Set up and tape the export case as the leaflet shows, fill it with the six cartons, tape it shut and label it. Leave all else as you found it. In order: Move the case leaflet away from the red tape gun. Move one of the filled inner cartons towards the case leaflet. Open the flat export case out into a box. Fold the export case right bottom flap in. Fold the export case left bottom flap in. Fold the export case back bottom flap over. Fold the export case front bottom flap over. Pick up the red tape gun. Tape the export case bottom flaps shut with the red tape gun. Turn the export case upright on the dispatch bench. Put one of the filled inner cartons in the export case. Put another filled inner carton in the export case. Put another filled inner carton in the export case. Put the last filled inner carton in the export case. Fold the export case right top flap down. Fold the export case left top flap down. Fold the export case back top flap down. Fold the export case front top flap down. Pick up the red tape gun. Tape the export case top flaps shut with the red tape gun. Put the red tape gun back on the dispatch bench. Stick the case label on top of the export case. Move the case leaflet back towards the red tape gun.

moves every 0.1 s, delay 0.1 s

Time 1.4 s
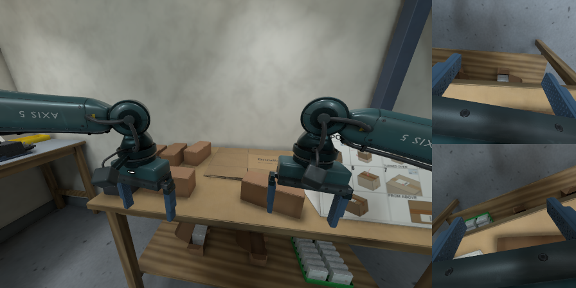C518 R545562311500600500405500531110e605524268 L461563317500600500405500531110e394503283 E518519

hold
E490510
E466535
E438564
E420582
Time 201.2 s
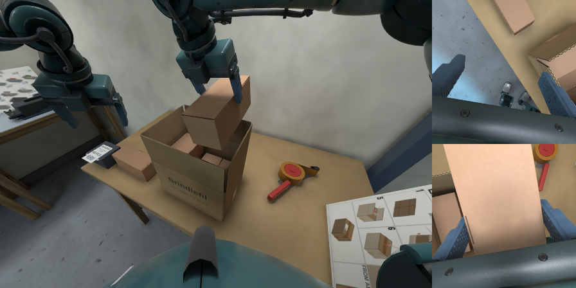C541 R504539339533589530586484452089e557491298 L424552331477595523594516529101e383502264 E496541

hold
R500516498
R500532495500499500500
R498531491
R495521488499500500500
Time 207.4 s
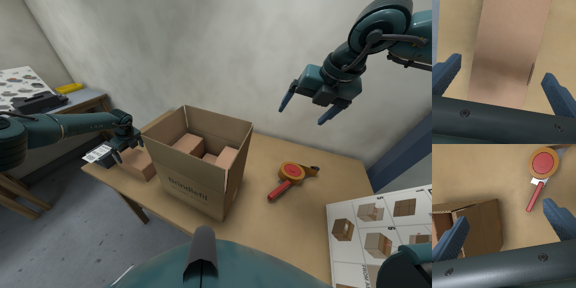C541 R560552341497593537592517465101e620515275 L399623372474596514547500588110e402539296 E496541

L500516500
hold
hold
L500500500500500500466
hold
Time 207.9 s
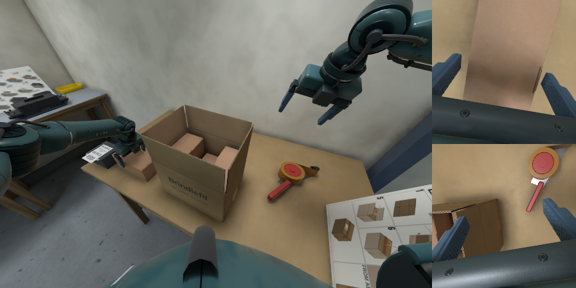C541 R560552341497593537592517465101e620515275 L399629372474596514547500588110e404543297 E496541

hold
hold
hold
hold
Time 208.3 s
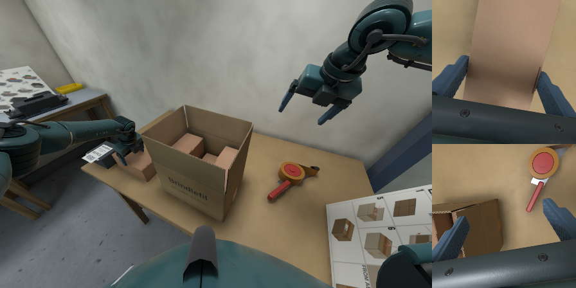C541 R560552341497593537592517465101e620515274 L399629372475596514547500588090e404543297 E496541

hold
hold
L500485500
L500469500500501500500
L500450501501505500500
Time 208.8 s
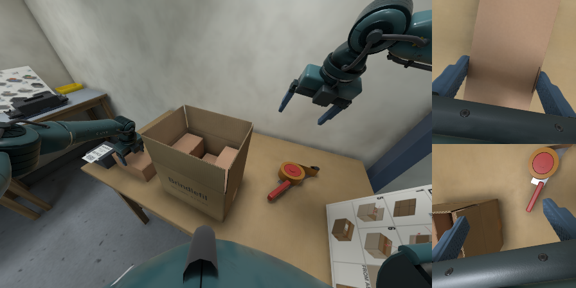C541 R560552341497593537592517465101e620515274 L400627372474596513547500588089e404542297 E496541

L501439500501510500500
L502434501501513499500
L502435501500514499500
L501437501500513499500e492471487
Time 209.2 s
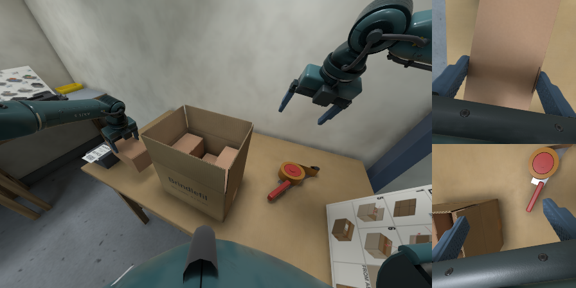C541 R560552341497593537592517465101e620515274 L400602372478596518560499580089e396527291 E496541

L501436502501513499500e495472489
L501435501501513499500e497474490
L502436500501514500500e499477491
L503437500501514500500e502478493
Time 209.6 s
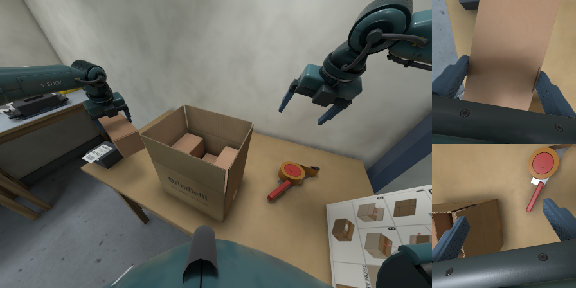C541 R560552341497593537592517465101e620515274 L400579373483596521573498569089e395519287 E496541

L506439499501514499500e504479495
L509443498501513499500e506480496
L512447497501513500500
L516451496501513500500
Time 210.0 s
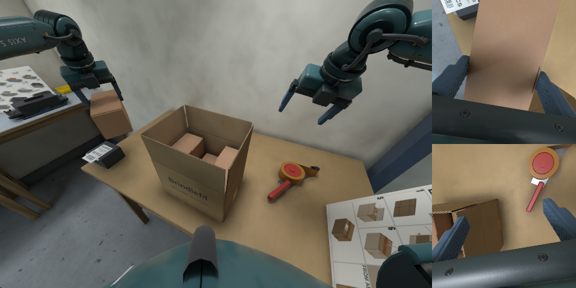C541 R560552341497593537592517465101e620515274 L402554372489596524585497553089e396510285 E496541

L520456495501513500500
L524460493502513500500
L527464492502513500500
L531469490502513500500
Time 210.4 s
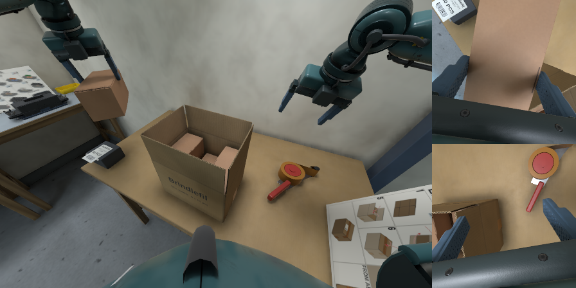C541 R560552341497593537592517465101e620515274 L410536370494596527594496535089e399503284 E496541

L535473490502513500500
L539478488502513500500
L543482487502513500500
L546487486502512500500
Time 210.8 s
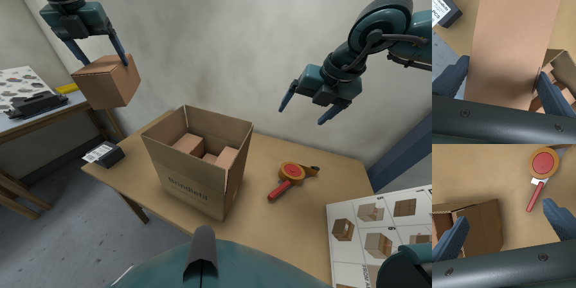C541 R560552341497593537592517465101e620515274 L427524365500595531599495514089e402498282 E496541

L551491484502513500500e507490497
L563495480503515500500e510489498
L574498477504517500500e514490501
L576501476504517501500e518492505
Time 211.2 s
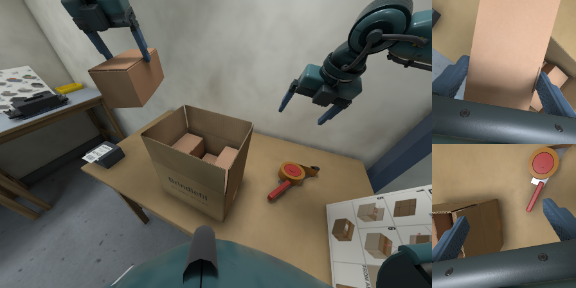C541 R560552341497593537592517465101e621515274 L446521359506594533600495496089e405495281 E496541

L570503477503517501500e520493507
L557506482503514500500e517495507
L547509485503513500500e514498507
L534512489503510500500e510501506
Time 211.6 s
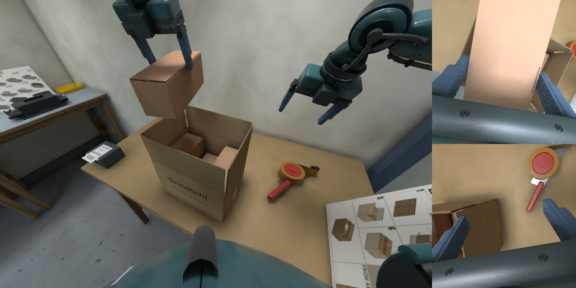C541 R560552341497593537592517465101e620515274 L475523350513592536596497473089e412492284 E496541

L523516493502509500500e504504505
L511527497502509500500
L504536499503509501500
L500526499
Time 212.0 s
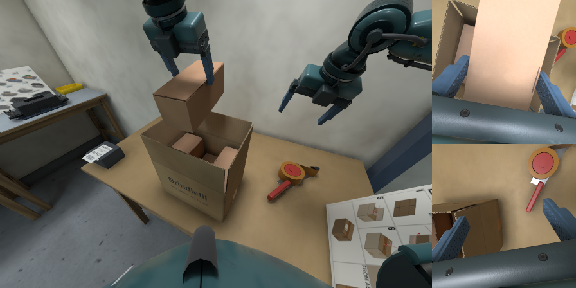C541 R560552341497593537592517465101e620515274 L487531347518591537591499459089e414494286 E496541

R500500499 L500508499501502500500
hold
hold
L498515500
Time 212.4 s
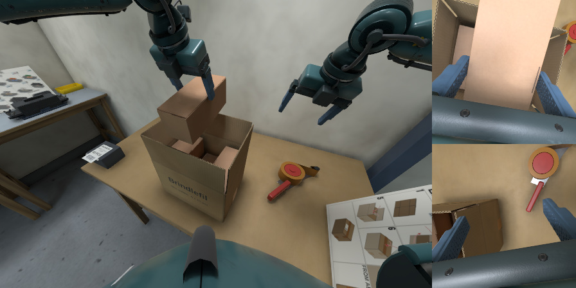C541 R560552340497593537592517465101e620515274 L487538347519591538589500454089e412497287 E496541

L497530499500501500500
L495531494
L494519490499501500500
L496519491497500501500
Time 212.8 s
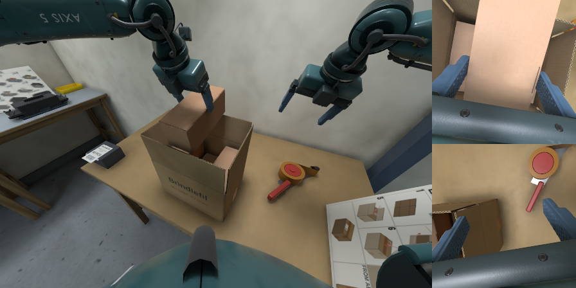C541 R560552340497593537592517465101e621515274 L486548346520591538588500453089e409500288 E496541

L498527496494500502500
L500537503491501500500e503515511
L500542507490500495500e500524513
L499544509490500492500e496530512
